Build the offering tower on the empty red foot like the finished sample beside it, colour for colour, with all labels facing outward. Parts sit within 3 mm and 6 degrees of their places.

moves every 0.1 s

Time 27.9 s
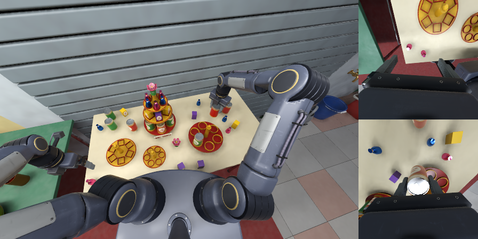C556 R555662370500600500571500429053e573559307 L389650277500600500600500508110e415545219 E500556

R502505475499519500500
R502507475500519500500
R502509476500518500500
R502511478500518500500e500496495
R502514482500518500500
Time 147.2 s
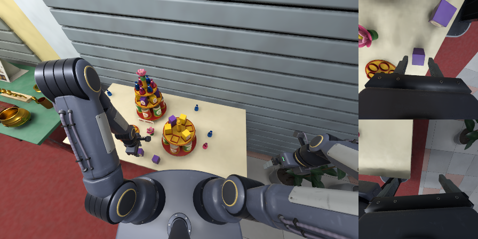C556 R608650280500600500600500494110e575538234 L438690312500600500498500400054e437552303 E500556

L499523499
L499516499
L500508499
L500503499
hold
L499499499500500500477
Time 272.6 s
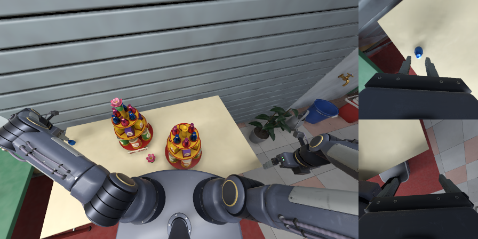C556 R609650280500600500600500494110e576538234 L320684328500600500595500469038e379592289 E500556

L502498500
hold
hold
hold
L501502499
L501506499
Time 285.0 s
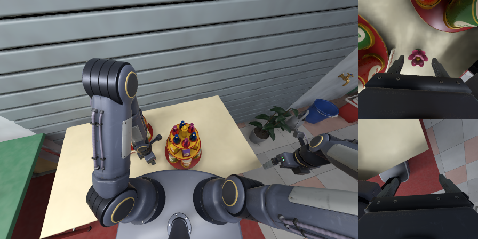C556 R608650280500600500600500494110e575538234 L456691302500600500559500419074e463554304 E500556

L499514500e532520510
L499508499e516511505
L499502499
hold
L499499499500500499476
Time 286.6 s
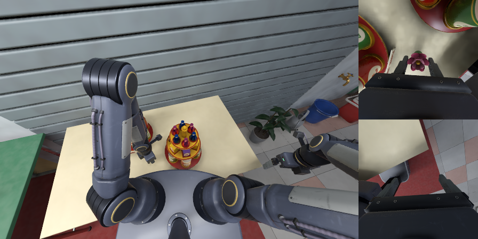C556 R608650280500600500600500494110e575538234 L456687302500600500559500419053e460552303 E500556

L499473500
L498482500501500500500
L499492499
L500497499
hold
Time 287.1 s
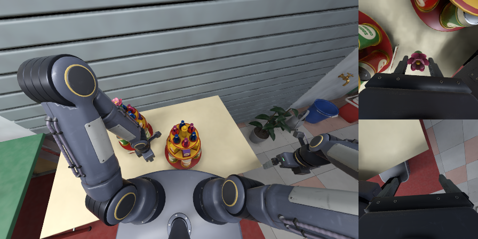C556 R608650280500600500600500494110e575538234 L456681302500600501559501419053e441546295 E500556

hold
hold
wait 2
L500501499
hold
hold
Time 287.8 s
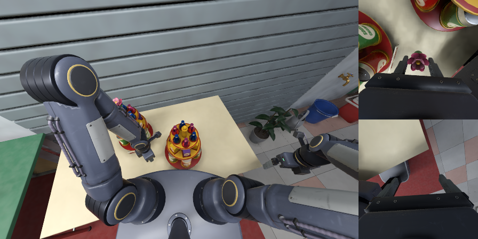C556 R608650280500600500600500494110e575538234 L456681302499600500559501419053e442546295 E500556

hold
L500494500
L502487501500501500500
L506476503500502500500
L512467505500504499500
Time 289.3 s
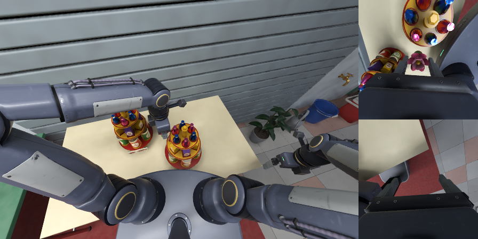C556 R608650280500600500600500494110e575538235 L482626313500600500529500404053e427537267 E500556

L528458506500509500500
L532464505500508500500
L536476503500506500500
L536489501500504500500
L527499500
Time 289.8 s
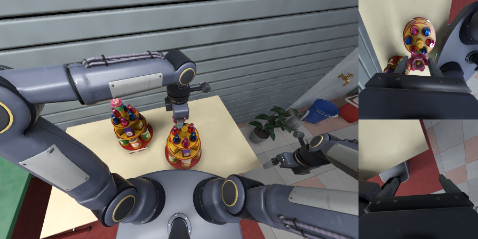C556 R608650280500600500600500494110e575538234 L498610315500600500517500401053e434537275 E500556

L516503500
L506502500
L501500499
hold
hold
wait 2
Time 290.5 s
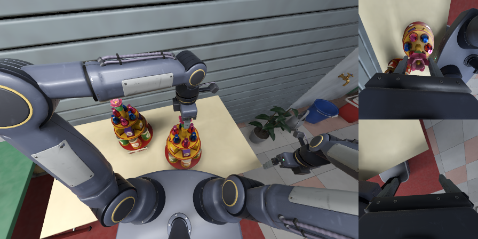C556 R608650280500600500600500494110e575538234 L504611316500600500516500401053e437538278 E500556

hold
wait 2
L498504499
L498509499
L498512499
L499512499500500499500
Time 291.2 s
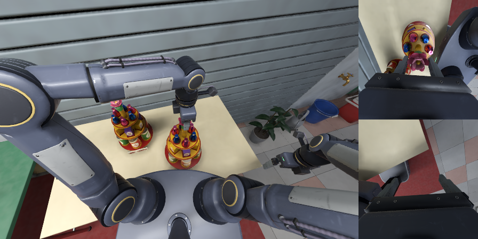C556 R608650280500600500600500494110e575538234 L504614316500600500516500401053e437538278 E500556

L499512499
L499510499
L499506500
hold
hold
L498500499500500500511
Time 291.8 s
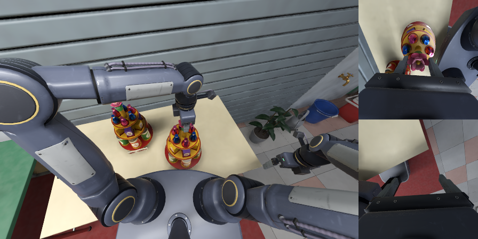C556 R608650280500600500600500494110e575538235 L504618316501600500516500401053e438538279 E500556

hold
hold
hold
L500499499
L500493499
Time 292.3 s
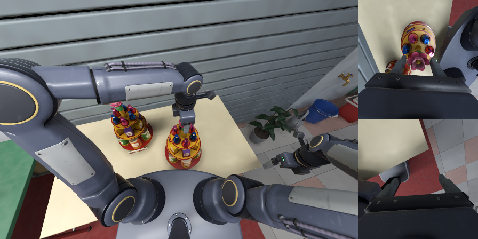C556 R608650280500600500600500494110e575538234 L504619316501600500516500401064e438538279 E500556

L499487499
L496482499
L491480497500500501500
L479484493
L466490490500499500540
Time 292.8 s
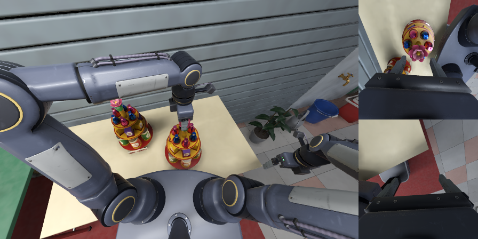C556 R608650280500600500600500494110e575538234 L500610314500600500516500401064e434537274 E500556

L454495487500496500540
L448498485500493500540
L446499484500491500540
L446500483500491500540
L446501484500491501533
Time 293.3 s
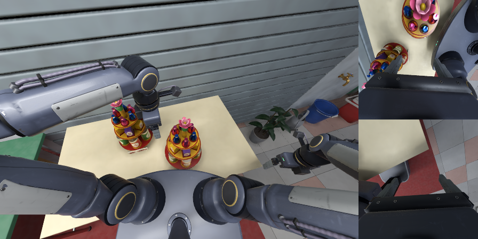C556 R608650280500600500600500494110e575538235 L473609307500600500529500404092e420537250 E500556

L447501484500491501500
L445502484500491500500
L445503484500491500500
L446503484500491501500
L448503485499491501500
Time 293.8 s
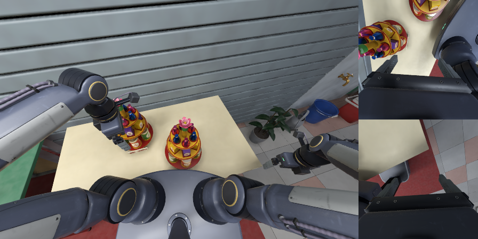C556 R608650280500600500600500494110e575538235 L447610299501600500543500410110e417542225 E500556

L446505484499492501500
L446508483500493501500
L451508484500496501500
L458506487
L469503492
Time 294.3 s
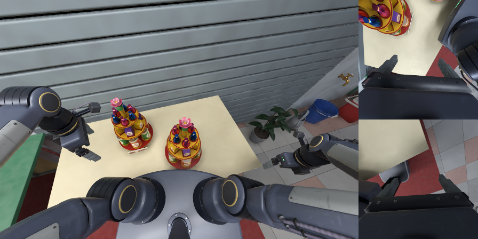C556 R608650280500600500600500494110e575538235 L419614289501600500553500415110e421546212 E500556

L481501496
L490500498
hold
hold
hold
hold
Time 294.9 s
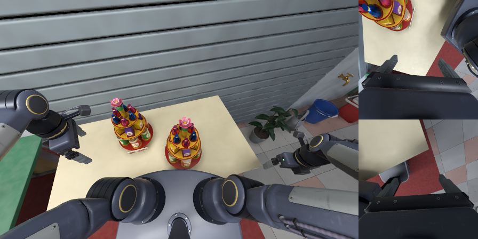C556 R608650280500600500600500494110e575538235 L414615288500600500553500415110e422547211 E500556

hold
L501500501
hold
hold
L500500500
hold
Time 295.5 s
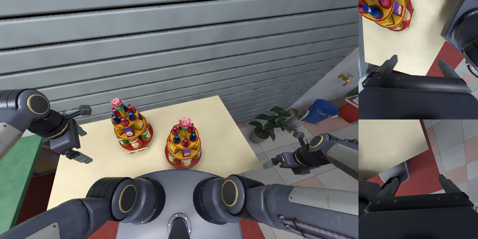C556 R608650280500600500600500494110e575538235 L414615288500600500553500415110e421546211 E500556

hold
hold
hold
hold
hold
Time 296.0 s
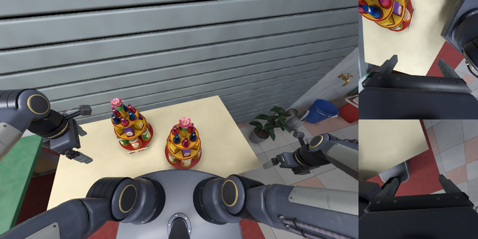C556 R608650280500600500600500494110e575538235 L414615288500600500553500415110e421546211 E500556

done
